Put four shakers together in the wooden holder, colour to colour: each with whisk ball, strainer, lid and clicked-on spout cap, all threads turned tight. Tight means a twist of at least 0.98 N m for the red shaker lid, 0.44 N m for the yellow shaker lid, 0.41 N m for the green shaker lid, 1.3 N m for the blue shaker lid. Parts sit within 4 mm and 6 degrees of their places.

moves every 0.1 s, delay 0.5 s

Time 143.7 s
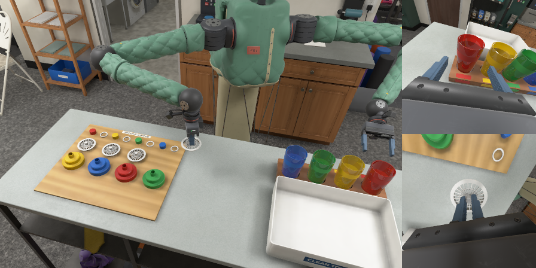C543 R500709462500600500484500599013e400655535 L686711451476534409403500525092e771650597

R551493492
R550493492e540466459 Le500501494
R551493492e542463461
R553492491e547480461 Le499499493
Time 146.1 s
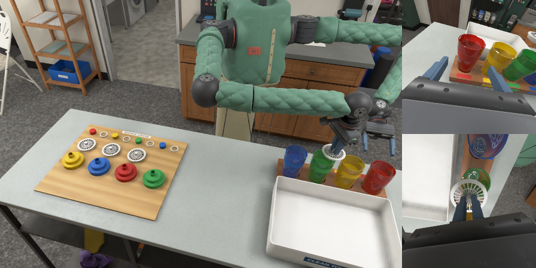C543 R637695437499600501484499599013e516643465 L687712451476534409403500525092e771650597

R544506492
R535512494
R523514496
R511514498
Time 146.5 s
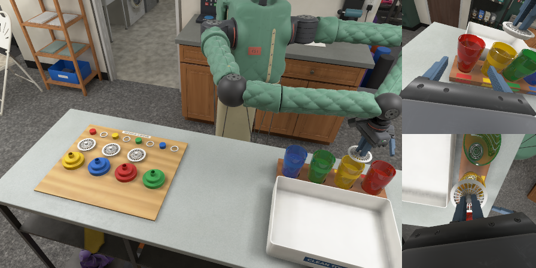C543 R660693433499600501484499599013e540643467 L687711451476534409403500525092e771650597

R502509500
hold
hold
hold
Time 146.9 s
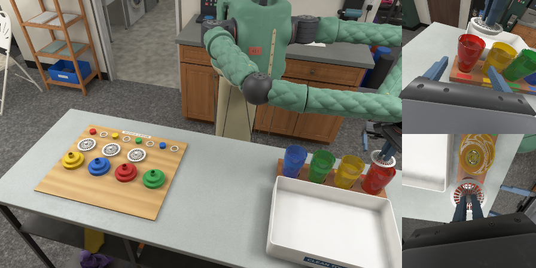C543 R678698430499600501484499599013e558645471 L687712451476534409403500525092e771650597

hold
R499499501
hold
R497499501
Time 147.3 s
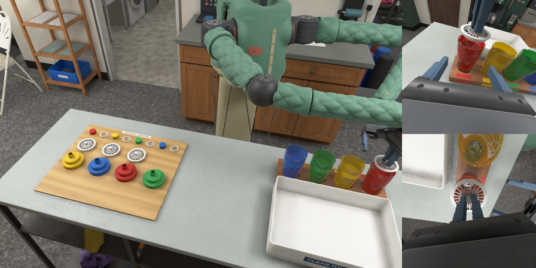C543 R680701429500600500484500599013e559646471 L687711451476534409403500525092e771650597

R496499501
hold
hold
hold
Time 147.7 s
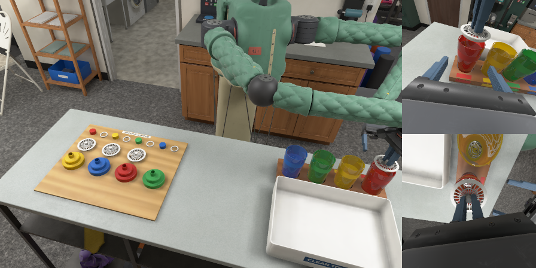C543 R680701429500600500484500599013e559647471 L687711451476534409403500525092e771650597

hold
hold
hold
hold
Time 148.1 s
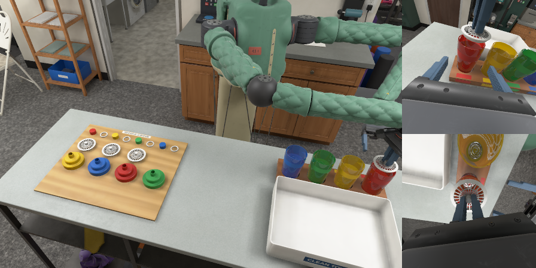C543 R679702429500600500484500599013e559647471 L687711451476534409403500525092e771650597

hold
R498497501
hold
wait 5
R502499502
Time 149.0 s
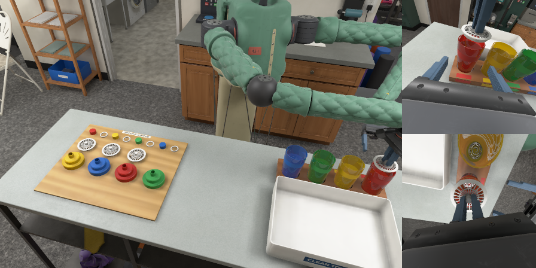C543 R679701429500600500484500599013e558647471 L687711451476534409403500525092e771650597

R505501503
R503506503
R500510502
R498510501
R498509500
R498507501
R498505501
R499501501
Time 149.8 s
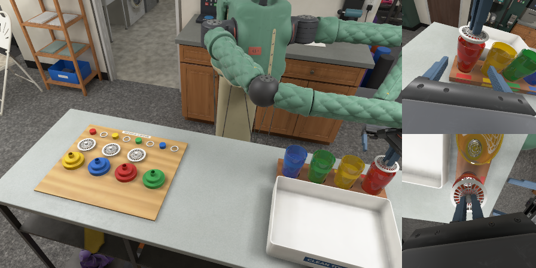C543 R681704430500600500484500599013e560648472 L687711451476534409403500525092e771650597

hold
R499499502
hold
R498499501500500500517
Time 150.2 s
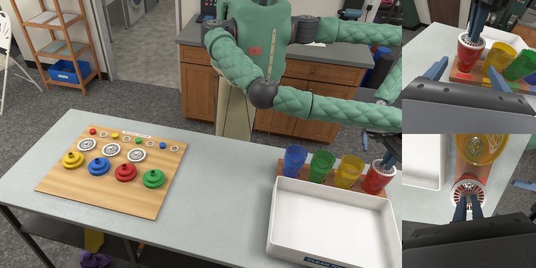C543 R681708430500600500484500599013e560650472 L687711451476534409403500525092e771650597

hold
hold
hold
R499496502
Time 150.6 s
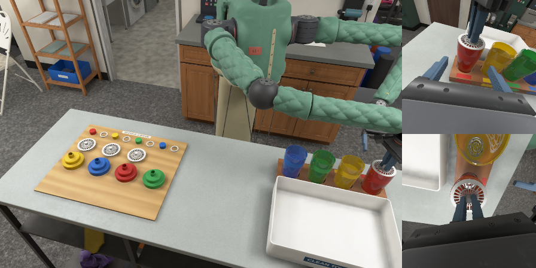C543 R681708429500600500484500599013e560650472 L687711451476534409403500525092e771650597

R497487502
R493478503
R480471504
R467471507500500499505
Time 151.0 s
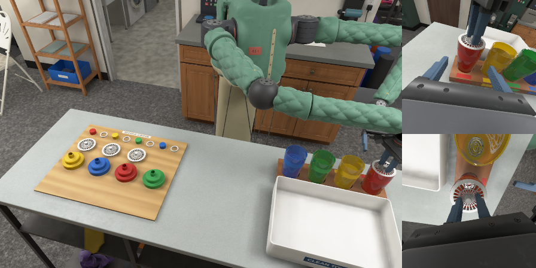C543 R681709429499600500484500599030e560650472 L687712451476534409403500525092e771650597

R455477508
R448486510
R446495510
R446501511
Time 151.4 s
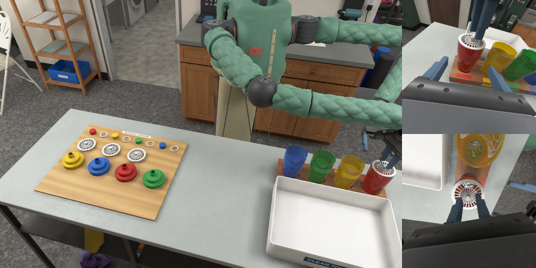C543 R677701430499600500484500599030e556646470 L687711451476534409403500525092e771650597

R446504512
R445505512e452503499
R446506511e454503501
R445506510e454506503
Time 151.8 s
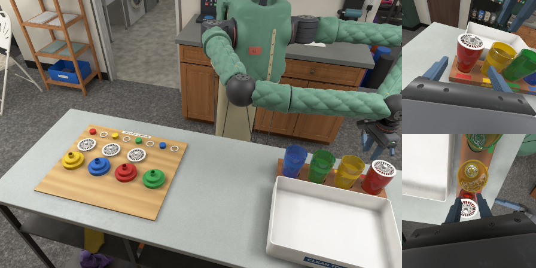C543 R657695434501600499484501599035e533643466 L687711451476534409403500525092e771650597

R445507511e454508505
R446506511e455510506
R446505510
R445507511
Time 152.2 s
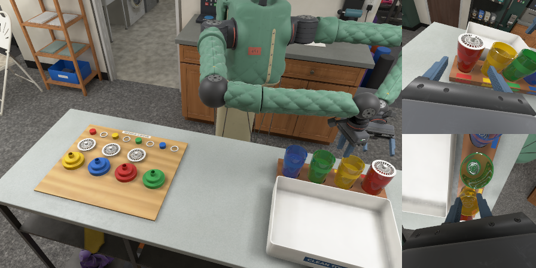C543 R633697439501600499484501599035e508644466 L687711451476534409403500525092e771650597

R445509512
R445505511
R447505510
R446506510
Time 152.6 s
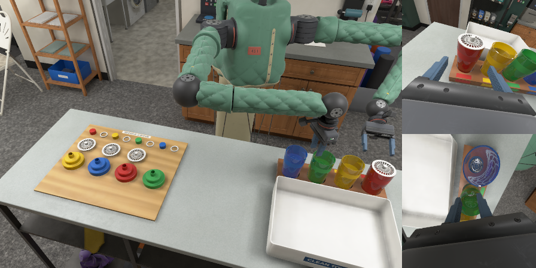C543 R610700443501600499484501599035e485645469 L687711451476534409403500525092e771649597

R447506511
R446506511e458502524 Le499502493
R446506511
R446505511
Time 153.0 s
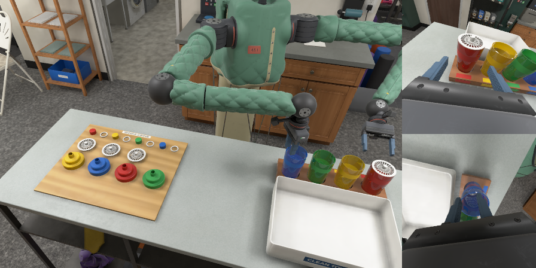C543 R586704448501600499484501599035e462649477 L687711451476534409403500525092e771650597

R446506511
R445507511
R446507510
R447506510e466501534
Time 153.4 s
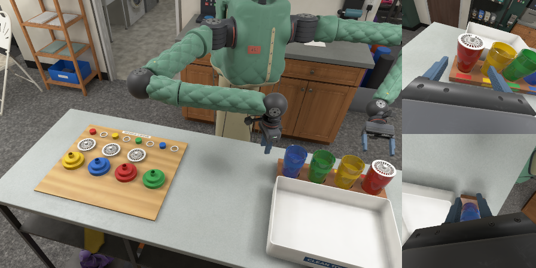C543 R563707452501600500484500599035e442650489 L687711451476534409403500525092e771650597

R447506511e466500537
R447505511e469503538
R446505511e470502540
R446506511
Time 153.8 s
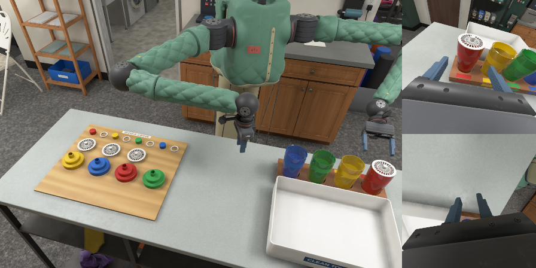C543 R540710457501600500484500599035e422652505 L687711451476534409403500525092e771650597

R445507511
R446507510
R448506510
R448506510500500501500
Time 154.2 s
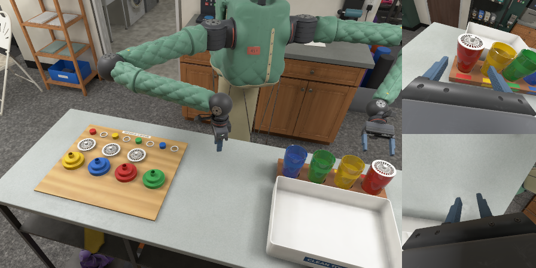C543 R517713461501600500484500599035e407652524 L687711451476534409403500525092e771650597

R448506511
R448506511
R448505511
R447506511
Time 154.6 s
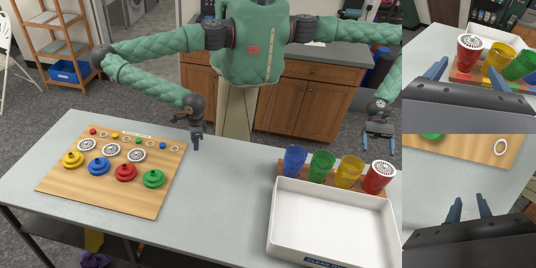C543 R493717466501600500484500599035e395653546 L687711451476534409403500525092e771650597

R449506511
R448507510e494499533
R448509511e495501531 Le500502495
R449510511e496501529 Le500501495
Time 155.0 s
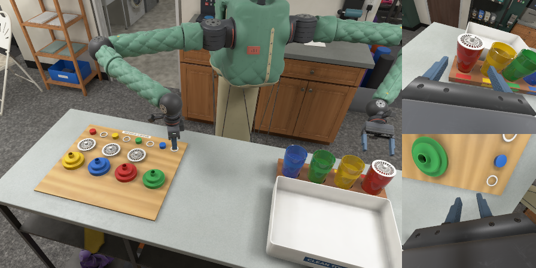C543 R469720470500600500484500599035e387652566 L686711451476534409403500525092e771650597

R457511509e497499521
R466512508e498498513
R478512506e499499506
R488510503e499500500
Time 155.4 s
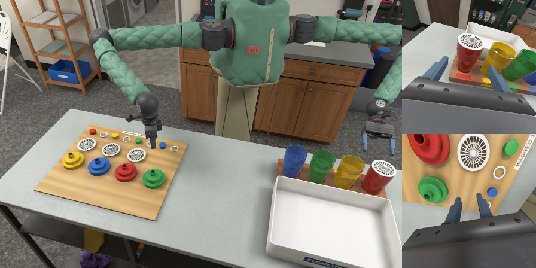C543 R447724475500600500484500599035e384651584 L686711451476534409403500525092e771651597

R496506501e500501495
Re500501495
hold
R501498502
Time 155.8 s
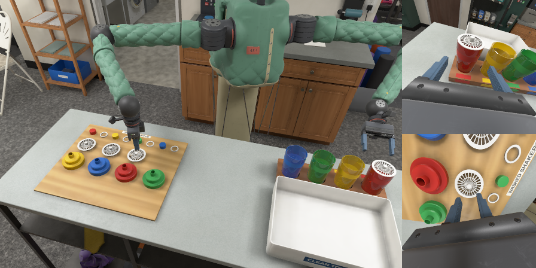C543 R431730478500600500484500599035e383650593 L686711451476534409403500525092e771650597

hold
hold
R502498501
R503498500
hold
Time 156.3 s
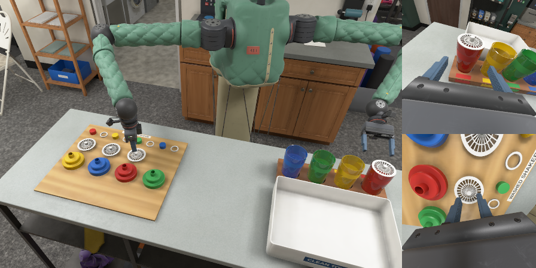C543 R430732478500600500484500599035e383651593 L686711451476534409403500525092e771650597

hold
R501499502
R501505501
R501513501
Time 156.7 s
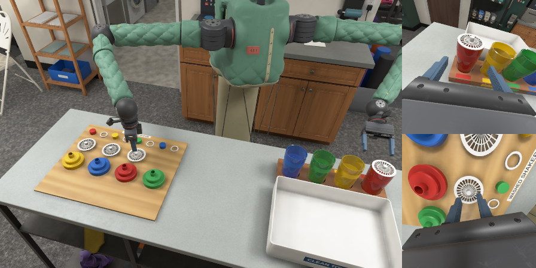C543 R430732478500600500484500599035e383651593 L686711451476534409403500525092e771650597

R501518501
R501520501
R500516501
R500510501
R501504501
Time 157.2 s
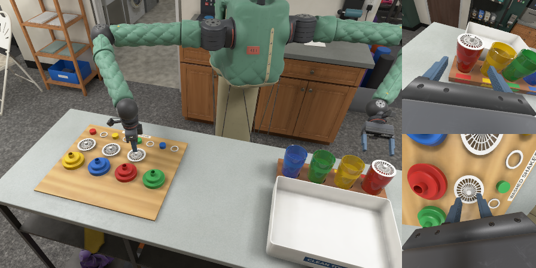C543 R430734478500600500484500599035e383651592 L686711451476534409403500525092e771650597

hold
hold
R501498501500500500475
hold
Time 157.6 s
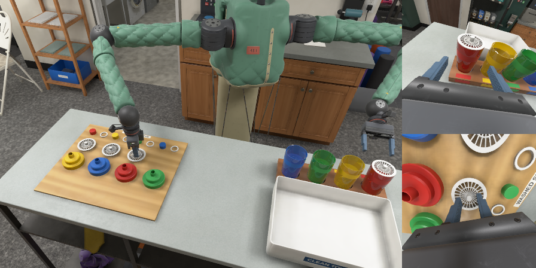C543 R430742478500600500484500599035e384651590 L686711451476534409403500525092e771650597

hold
hold
R501498502500500500496
hold
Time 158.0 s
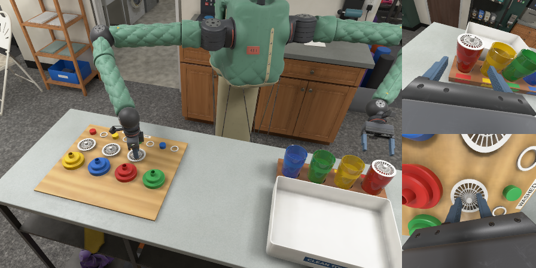C543 R430743478500600500484500599035e384651589 L686711451476534409403500525092e771650597

R500493501500500500496
R500483501
R504471500
R509459499
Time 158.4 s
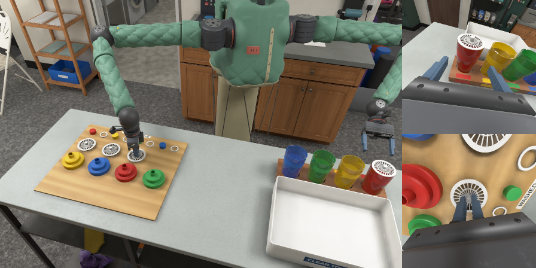C543 R430743478500600500484500599013e384651589 L686711451476534409403500525092e771650597

R518456498e499503494
R529457496e500504485
R538465494e502503475
R545473493
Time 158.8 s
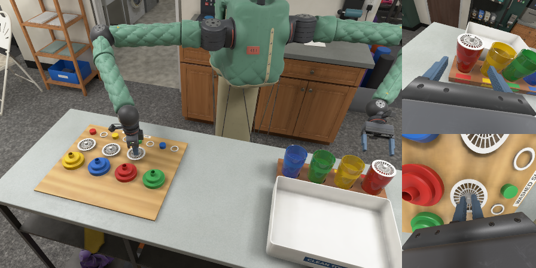C543 R431736477500600500484500599013e383650591 L686711451476534409403500525092e771650597

R549480492
R550485492
R552489492
R552492493
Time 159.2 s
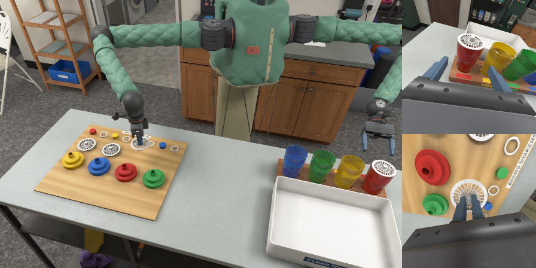C543 R442719475500600500484500599013e384651587 L687711451476534409403500525092e771650597

R553493492
R553493492e515500450
R553493492e518499448
R552493492e520498447
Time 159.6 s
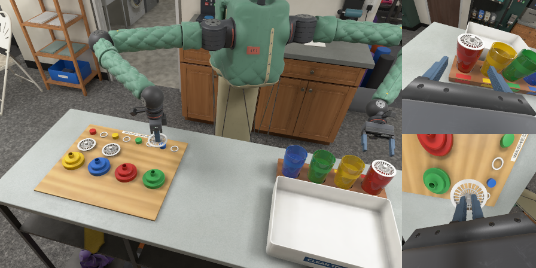C543 R464713471500600500484500599013e386651571 L686711451476534409403500525092e771651597

R553494492
R552493492
R551493492
R552493492
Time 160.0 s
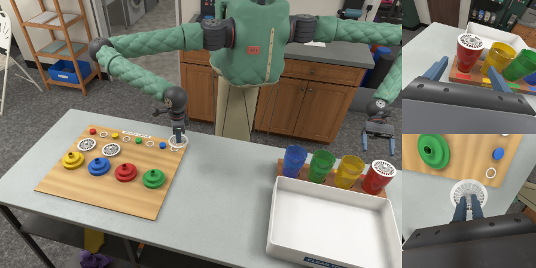C543 R486710467500600500484500599013e392651551 L686711451476534409403500525092e771650597

R552493492e534498449
R551493492e536496453
R552493492e538497454
R550494492e539498457
